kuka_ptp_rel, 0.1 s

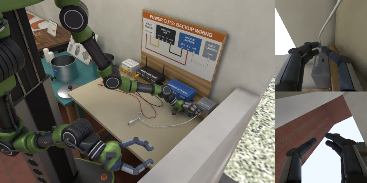R joints 1 -19 141 -16 -57 -52, 532 -201 323, 93 35 -8, -26 81 53, 22, tips 0 -20 146, 12 19 147, -12 19 147. L joints 25 17 57 52 -40 -85, 715 341 59, 91 -40 4, 13 18 -98, 4, tips 0 9 144, 12 -14 146, -12 -10 147. Torso joints 695. Base. Camera 593 -575 865, -20 77 -61, 96 27 2

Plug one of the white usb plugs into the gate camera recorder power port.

L: PTP_REL {A1 0.08, A2 0.13, A3 -0.18, A4 0.08, A5 -0.04, A6 -0.13}
L: GRIP(0.0)
